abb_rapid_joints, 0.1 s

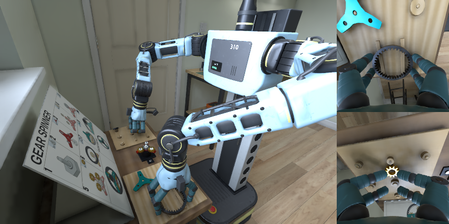R joints 81 39 -106 104 63 -68 -9, 478 -143 10, 22 -3 -97, 14 99 0, 16, tips 19 -17 109, 19 15 109, -19 16 109, -19 -16 109. L joints 97 44 -124 93 95 -61 41, 491 234 23, 0 0 -100, -100 9 0, 78, tips 19 47 131, 19 -48 131, -19 -47 131, -19 47 131. Torso joints 602. Base. Camera 651 480 449, -44 -77 -46, -88 48 3
T_ROB_R: MoveAbsJ [80.5,39.4,-106.4,104.1,62.9,-67.7,-9.1], vmax, fine, tool0;
T_ROB_R: g_MoveTo 15.7;
T_ROB_R: Set_thumb [18.6,-17.1,109.0];
T_ROB_R: Set_index [18.6,14.8,109.1];
T_ROB_R: Set_middle [-18.6,16.1,108.8];
T_ROB_R: Set_ring [-18.6,-16.4,108.9];
T_ROB_L: MoveAbsJ [97.1,43.5,-124.0,92.6,94.6,-60.8,40.8], vmax, fine, tool0;
T_ROB_L: g_MoveTo 78.1;
T_ROB_L: Set_thumb [18.5,46.6,130.9];
T_ROB_L: Set_index [18.6,-47.7,131.1];
T_ROB_L: Set_middle [-18.6,-47.2,131.1];
T_ROB_L: Set_ring [-18.6,46.7,131.1];
Set_torso [602.3];
Set_base [0.0,0.0,0.0];

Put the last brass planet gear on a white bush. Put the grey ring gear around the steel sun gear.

T_ROB_R: MoveAbsJ [80.5,39.4,-106.4,104.0,62.9,-67.7,-9.1], vmax, fine, tool0;
T_ROB_R: g_MoveTo 15.3;
T_ROB_R: Set_thumb [18.6,-16.1,108.9];
T_ROB_R: Set_index [18.6,12.9,107.6];
T_ROB_R: Set_middle [-18.6,12.0,107.9];
T_ROB_R: Set_ring [-18.6,-12.3,107.9];
T_ROB_L: g_MoveTo 61.5;
T_ROB_L: Set_thumb [18.5,43.2,128.9];
T_ROB_L: Set_index [18.6,-43.3,130.2];
T_ROB_L: Set_middle [-18.6,-43.1,129.6];
T_ROB_L: Set_ring [-18.6,42.8,129.2];
Set_base [0.0,0.1,0.0];
